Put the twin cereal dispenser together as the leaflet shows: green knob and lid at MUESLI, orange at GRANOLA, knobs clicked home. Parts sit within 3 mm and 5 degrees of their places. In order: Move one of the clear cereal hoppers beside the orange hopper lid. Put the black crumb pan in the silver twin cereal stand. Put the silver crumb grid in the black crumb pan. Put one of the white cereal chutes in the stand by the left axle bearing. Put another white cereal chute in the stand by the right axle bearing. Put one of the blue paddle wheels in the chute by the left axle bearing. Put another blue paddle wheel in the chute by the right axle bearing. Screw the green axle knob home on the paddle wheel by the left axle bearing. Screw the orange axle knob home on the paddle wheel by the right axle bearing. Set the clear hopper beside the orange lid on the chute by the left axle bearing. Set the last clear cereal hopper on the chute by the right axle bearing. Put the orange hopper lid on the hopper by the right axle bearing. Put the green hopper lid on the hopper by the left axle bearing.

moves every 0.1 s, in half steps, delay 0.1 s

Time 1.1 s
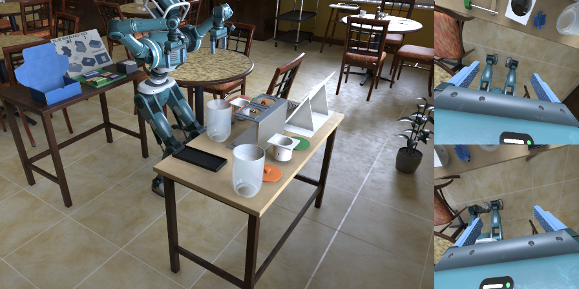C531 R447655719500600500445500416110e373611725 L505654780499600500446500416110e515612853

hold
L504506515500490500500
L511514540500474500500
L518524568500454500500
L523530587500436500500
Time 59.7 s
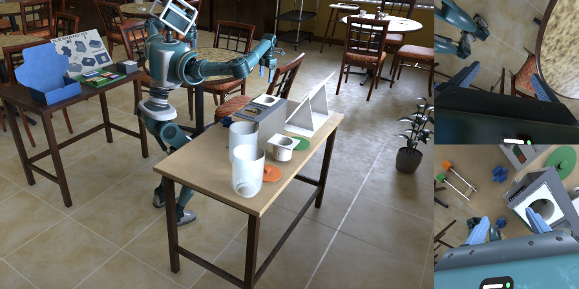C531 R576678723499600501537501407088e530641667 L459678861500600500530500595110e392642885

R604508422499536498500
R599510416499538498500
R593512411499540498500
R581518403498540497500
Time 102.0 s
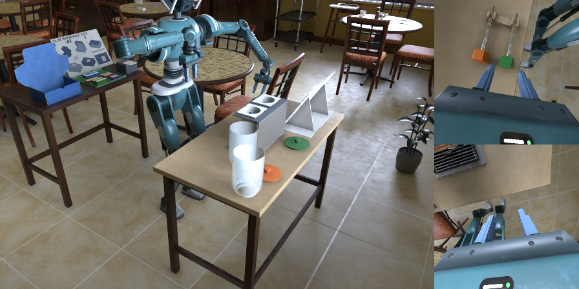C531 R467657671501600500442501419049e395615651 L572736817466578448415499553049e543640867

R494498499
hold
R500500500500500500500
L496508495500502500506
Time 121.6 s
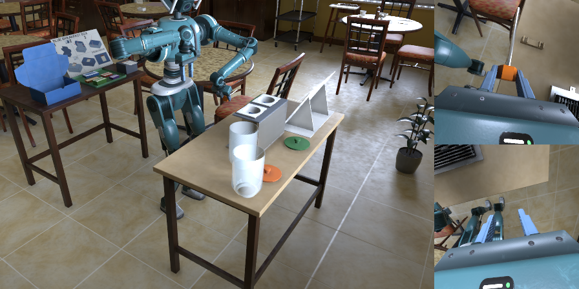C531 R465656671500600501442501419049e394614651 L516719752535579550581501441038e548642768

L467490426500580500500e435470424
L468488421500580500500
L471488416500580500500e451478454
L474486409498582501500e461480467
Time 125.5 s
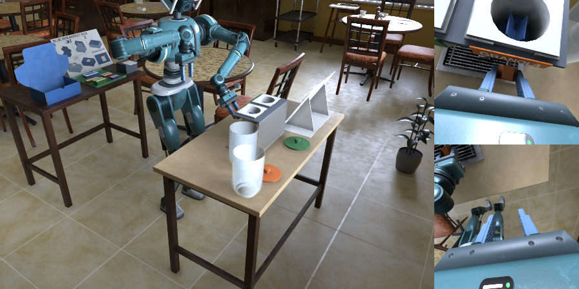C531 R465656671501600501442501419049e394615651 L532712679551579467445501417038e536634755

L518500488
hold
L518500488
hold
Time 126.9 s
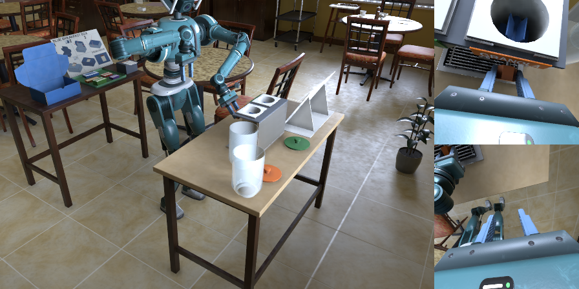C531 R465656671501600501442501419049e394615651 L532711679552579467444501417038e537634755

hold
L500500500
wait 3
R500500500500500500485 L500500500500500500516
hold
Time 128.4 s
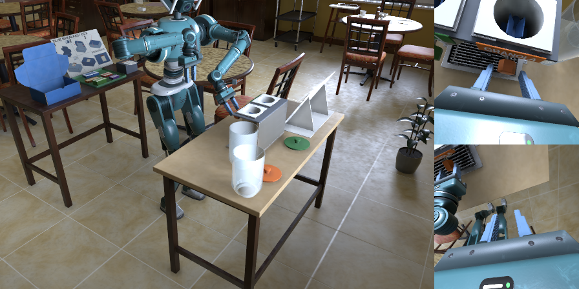C531 R473660665500600501428501430034e402614649 L527705683552579467444501417054e538628756

R592544432500574500500e578486492 L503456559504492505500
R593544434499580498500 L516452582505484509500
R591544438497582500500 L523446599508474514500
R590548439497582500500 L527444611511466520500
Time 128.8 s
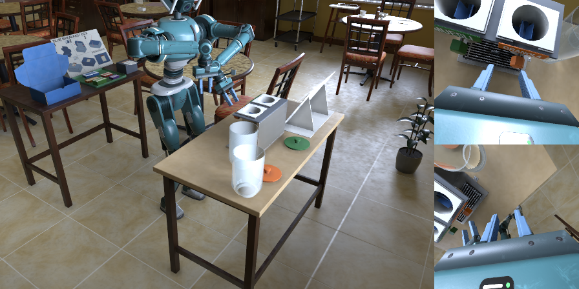C531 R492670650500600501402500478034e420612648 L528695697550582472451500413054e546620766

R590552439499580498500 L529444614511460524500
R587560439499576498500 L531446616510458525500
R584564441499570498500 L529446614508456527500
R566562455499556498500e582528519 L531446616508454529500
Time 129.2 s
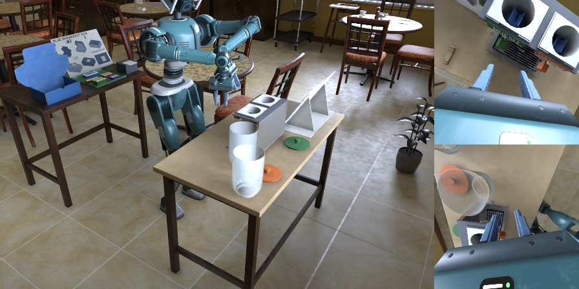C531 R511681638500600501406499534034e441618650 L533683721541591490477500403054e557613785

R543552471499538498500e555528515 L532448615505452532500
R522536483499520498500e527520509 L532450615502452532500
R509520493499510498500 L533450612500454528500
R505508496 L533452612498456527500
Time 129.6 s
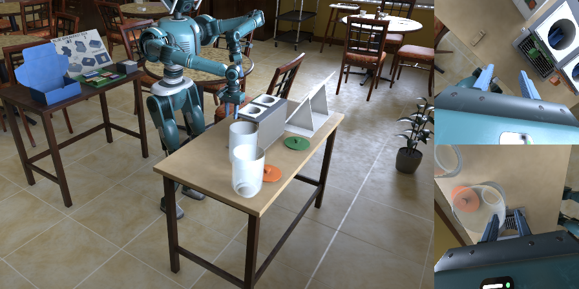C531 R519691632500600501417499556034e449622653 L539672745521598502510500401054e562612814

R502502499 L534452614496460527500
L534452611495464522500
L535452608495470519500
L529460594497480512500
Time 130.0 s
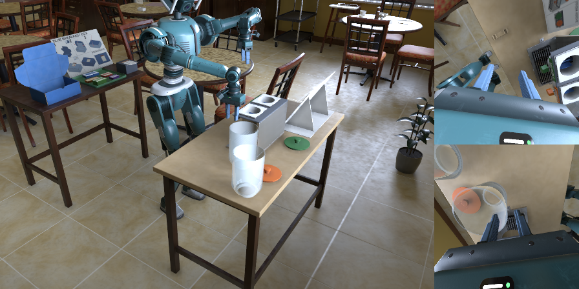C531 R519691632500600500418500557034e449622653 L546662768503600501537500407054e557616844

L524468575
L516480549
L509492521
hold
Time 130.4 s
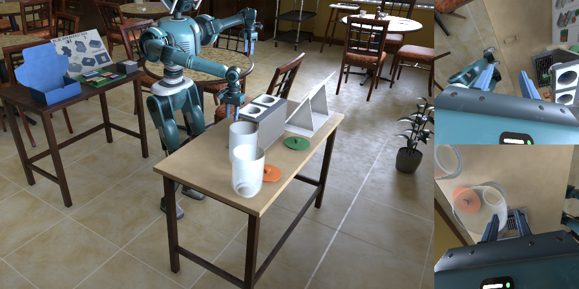C531 R519691632500600500418500557034e449622653 L550656782499600500542500409054e552619855

hold
R500504500 L500500500
R500518500
R502534499500502500500
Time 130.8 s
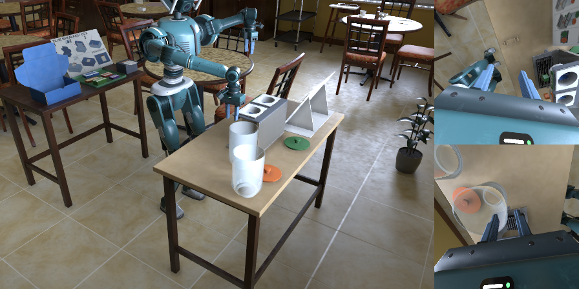C531 R519692632500600500418500557034e449623653 L550656782499600500542501409054e552619854

R502544499
R502546499
R500546500
R500544500
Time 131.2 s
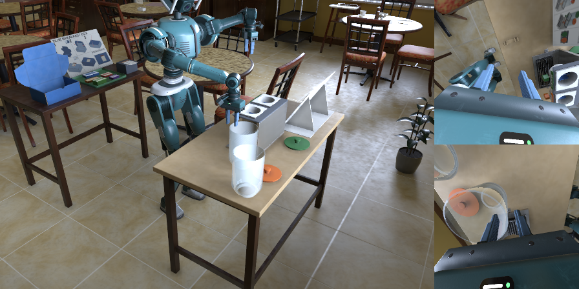C531 R520701631500600500418500557034e451628653 L550656782499600500542501409054e552619854

R500540500498500501500
R500534500
R500518500
R500506500
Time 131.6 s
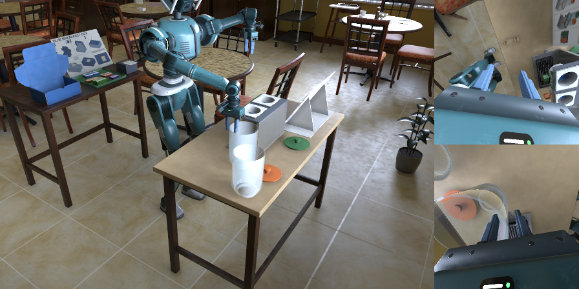C531 R520709631500600500418500557034e452631654 L550656782499600500542501409054e552619854

hold
hold
R500500500500500500466
hold
hold
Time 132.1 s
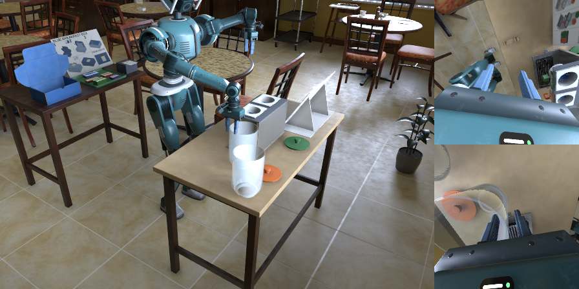C531 R520709631500600500418500557025e452631654 L550656782499600500542501409054e552619854

hold
hold
hold
hold
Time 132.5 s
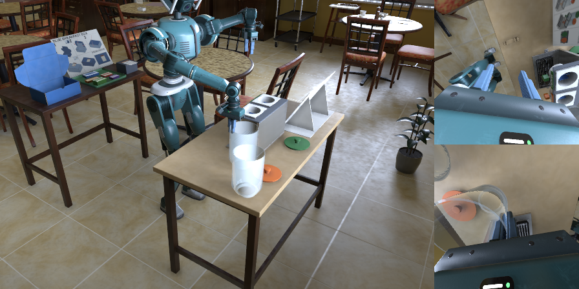C531 R520709631500600500418500557004e452631654 L550656782499600500542501409054e552619854

hold
R500488500
R500464500
R499436496
R491414492
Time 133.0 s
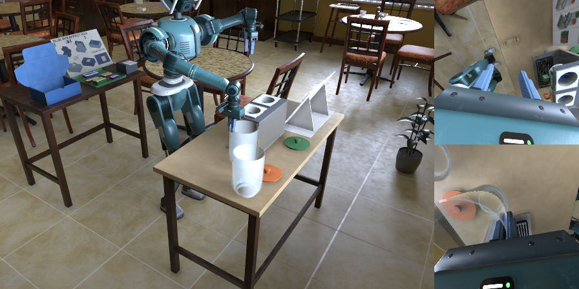C531 R519705631499600500418499557003e451628653 L550656782499600500542501409054e552619854

R484398490
R481386492
R483380498e472438500
R487378503 Le497492502
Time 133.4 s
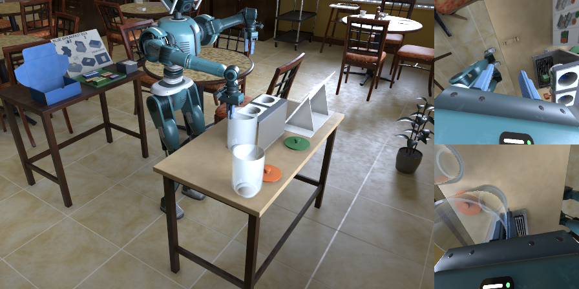C531 R516683630499600500418499557003e445617652 L550656782499600500542501409054e552619854

R494378515499498498500
R504380528499494498500
R517392548499488498500
R532406566499480498500
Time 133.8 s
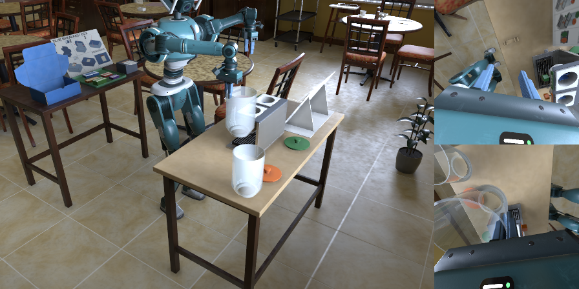C531 R516656636499600500416500554003e444606655 L550656782499600500542501409054e552618855

R543424580499474498500
R552440591500468497500
R557456598502466499500
R561468602500466500500e555478543
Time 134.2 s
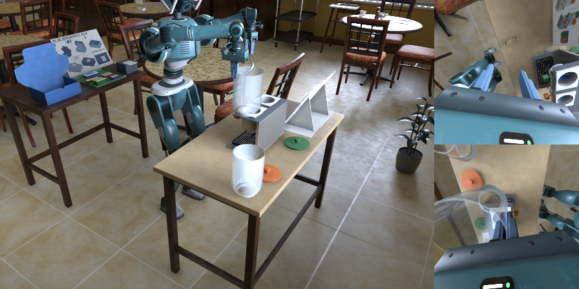C531 R526642654500600500406500534003e453600661 L550656782499600500542501409054e552618855

R562480604499470498500e556482545
R563490606500470497500e559490548
R562500604500476497500e561498551
R562506604500484497500e560502557
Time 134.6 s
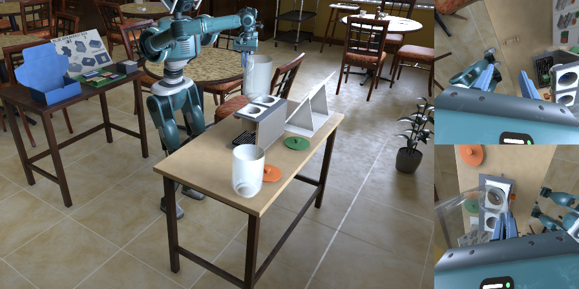C531 R537640674500600500401500515003e466598672 L550656782499600500542501409054e552618855

R561514602499492498500e558506561
R557524598499496498500e556512561
R545530579
R531534552
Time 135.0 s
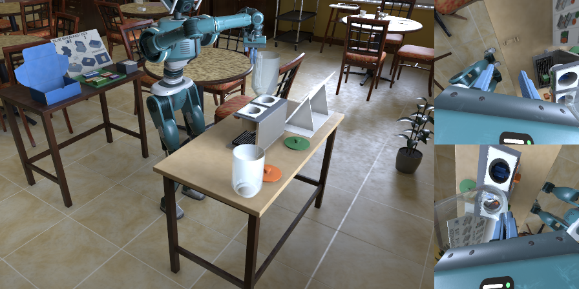C531 R550644695500600499400500509003e478600685 L550656782499600500542501409054e552618855

R517526528
R507516512
hold
R501500502500500497500
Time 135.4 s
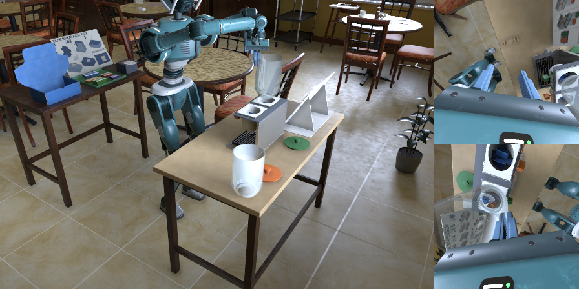C531 R553649700500600500400500509003e480602687 L550656782499600500542501409054e552618855

hold
hold
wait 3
R499496498
hold
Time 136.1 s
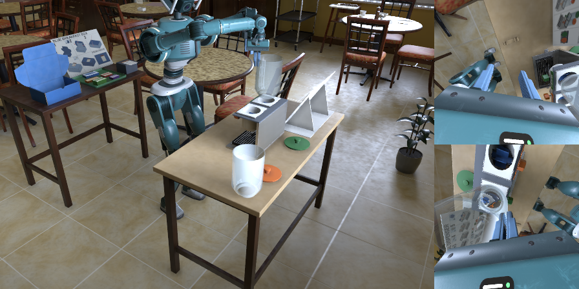C531 R553649700500600500400500509003e480602687 L550656782499600500542501409054e552618855

hold
hold
R502512499
R500524497
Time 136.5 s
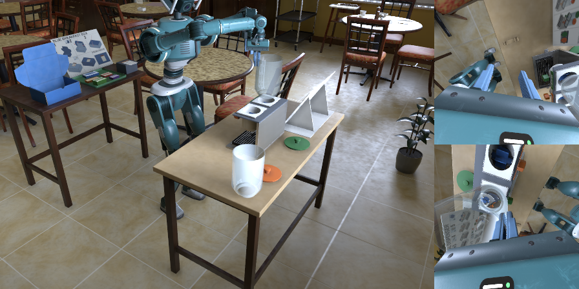C531 R553650700501600500400501509003e480603686 L550656782499600500542501409054e552618855

R500532497
R500532500
R498528501
R500520500
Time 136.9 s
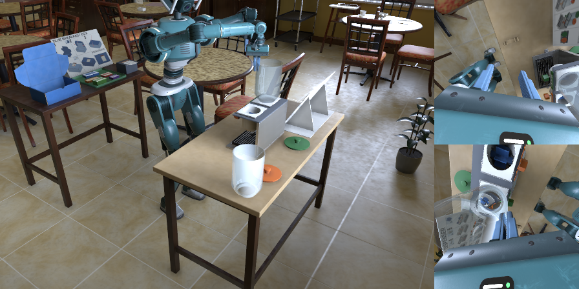C531 R553657700500600500400500509003e480605684 L550656782499600500542501409054e552618855

R500510500
hold
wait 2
R500498500
hold
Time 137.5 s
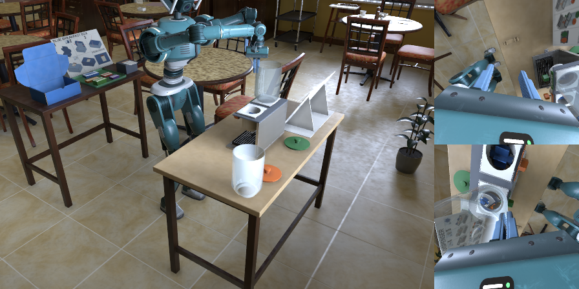C531 R553658700500600500400501509003e479606684 L550656782499600500542501409054e552618855

hold
hold
R500500500500500500531
hold
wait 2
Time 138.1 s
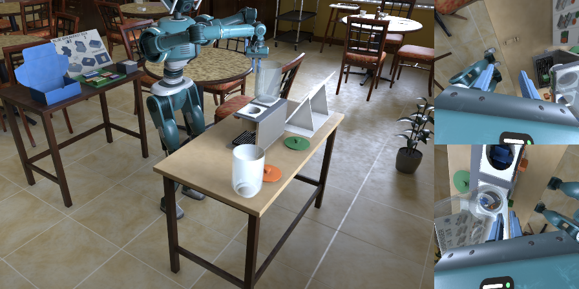C531 R553658700500600500400500509023e480606684 L550656782499600500542501409054e552618855

hold
hold
R500492500 L500500500500494500500
R500470500 L500500500500480500500
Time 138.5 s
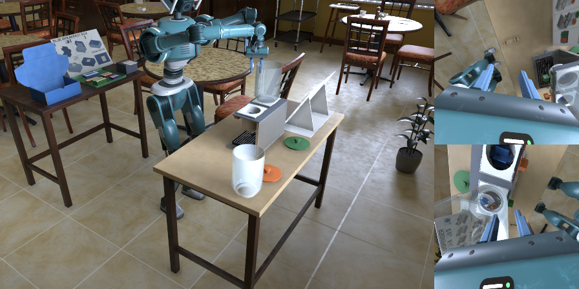C531 R553658700500600500400500509034e479606684 L550656782499600500544501410054e552618855

R501448502 L500500503500462500500
R501434502 L500498503500448500500
R492432499 L500498503500444500500
R474442490 L500500503500450500500
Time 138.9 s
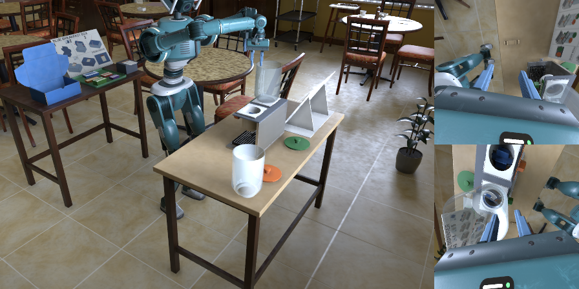C531 R552645700501600500400501509034e479601687 L550656782499600500571501429054e552618855

R448460480 L500500503503462500500
R418478468
R394494459 L499500498500494500500
R380508455e392486412
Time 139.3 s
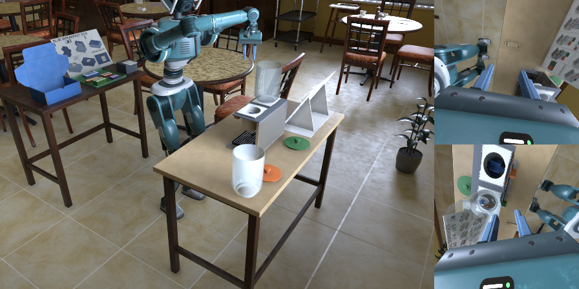C531 R537639694501600499400501509034e465595673 L550656783499600501582501443054e552618855

R378520456e388496420
R378528456e388508430
R380530458e386518440
R378532459502500503500e382524448
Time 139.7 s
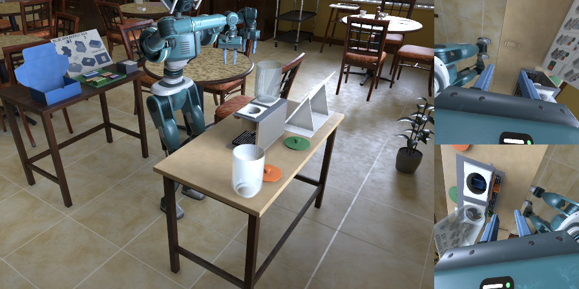C531 R511644685501600499400501509034e441596658 L550656783499600501582501443054e552618855

R376532460e380530458 L500498500
R376532460e377536467
R379532463e377544477
R380530465e376548489
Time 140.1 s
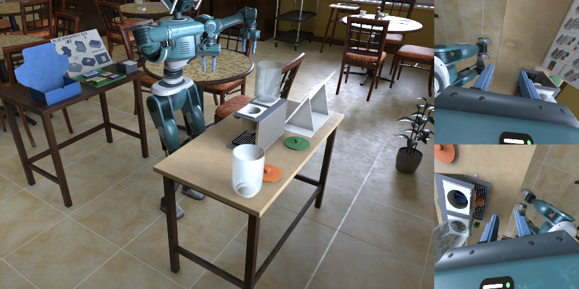C531 R486651676501600500400501509034e415604650 L550656783499600501582501443054e552618855

R388528469
R408522474
R437516481
R470508491
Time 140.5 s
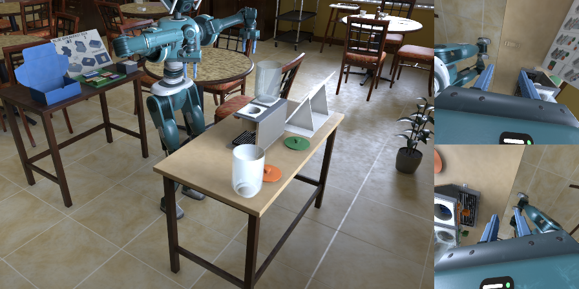C531 R466656671501600501400501509034e395614651 L550656783499600501582501443054e552618855

R490504497500498500500
R500500500
hold
B500500501
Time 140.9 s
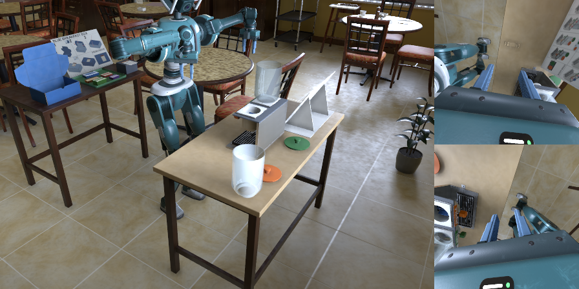C531 R465656671501600501400501508034e394615651 L550656783499600501582501443054e552618855

B498499504
B495497509
B491494515
B488492521
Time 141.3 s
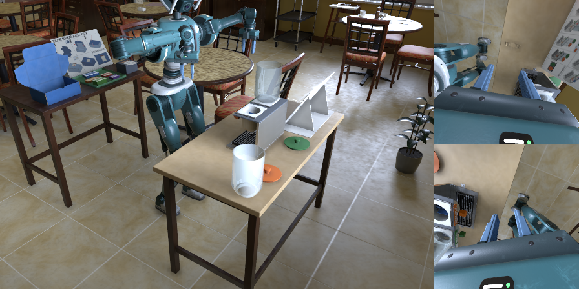C531 R466656671501600501400501505034e395615650 L548656786499600501583501445054e547618858

B485491527
B482489533
B479487538
B476485543
